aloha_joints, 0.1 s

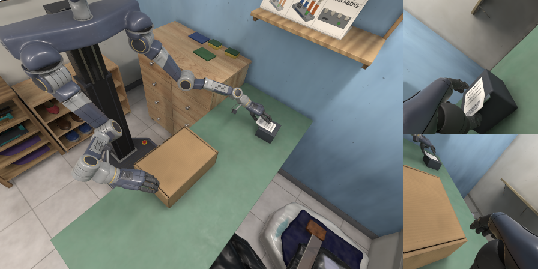R joints -15 37 47 92 23 -100 -65, 546 -200 972, 17 17 -97, 70 67 24, 91, tips 15 -6 125, 21 100 126, 4 100 126, -12 101 122, -28 99 105. L joints 36 51 6 24 47 -21 -74, 674 582 841, 36 30 -88, -91 -10 -41, 61, tips 21 -40 124, 22 -115 120, 4 -117 124, -10 -40 66, -21 -39 60. Torso joints 628. Base. Camera 893 -340 1769, -35 50 -79, 75 66 8
[0.626, 0.889, 0.098, 0.415, 0.827, -0.361, -1.291, 0.63, 0.021, -0.040, 0.124, 0.022, -0.115, 0.120, 0.004, -0.117, 0.124, -0.010, -0.040, 0.066, -0.021, -0.039, 0.060, -0.265, 0.641, 0.813, 1.601, 0.400, -1.752, -1.135, 0.95, 0.015, -0.006, 0.125, 0.021, 0.100, 0.126, 0.004, 0.100, 0.126, -0.012, 0.101, 0.122, -0.028, 0.099, 0.105, 0.628, 0.000, 0.000, 0.000]

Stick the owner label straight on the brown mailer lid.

[0.626, 0.893, 0.088, 0.446, 0.763, -0.382, -1.213, 0.63, 0.021, -0.040, 0.124, 0.022, -0.115, 0.120, 0.004, -0.116, 0.124, -0.010, -0.040, 0.065, -0.021, -0.039, 0.060, -0.265, 0.641, 0.813, 1.601, 0.400, -1.752, -1.135, 0.95, 0.015, -0.005, 0.124, 0.021, 0.100, 0.126, 0.004, 0.100, 0.126, -0.012, 0.100, 0.122, -0.028, 0.100, 0.105, 0.628, 0.000, 0.000, 0.000]
